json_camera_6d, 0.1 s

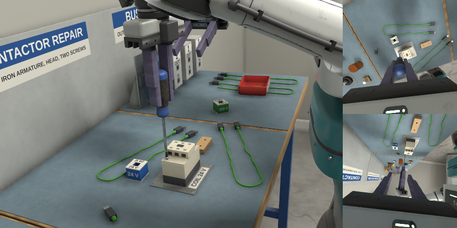R 41 -162 915, -37 74 -57, 89 11 -43, 55. L -20 -35 754, 7 91 40, 62 -35 70, 29. Base. Camera 478, -7 -91 -40
{"right": {"position": [0.041, -0.162, 0.915], "rotation": [0.254, 0.666, 0.702, 0.894, 0.115, -0.432], "gripper": 0.055}, "left": {"position": [-0.020, -0.035, 0.754], "rotation": [-0.779, -0.196, 0.596, 0.623, -0.355, 0.698], "gripper": 0.029}, "base": [0.000, 0.000, 0.000]}

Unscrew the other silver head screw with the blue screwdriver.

{"right": {"position": [0.041, -0.162, 0.915], "rotation": [0.255, 0.665, 0.702, 0.894, 0.114, -0.433], "gripper": 0.055}, "left": {"position": [-0.020, -0.034, 0.755], "rotation": [-0.982, -0.001, 0.186, 0.171, -0.405, 0.898], "gripper": 0.000}, "base": [0.000, 0.000, 0.000]}
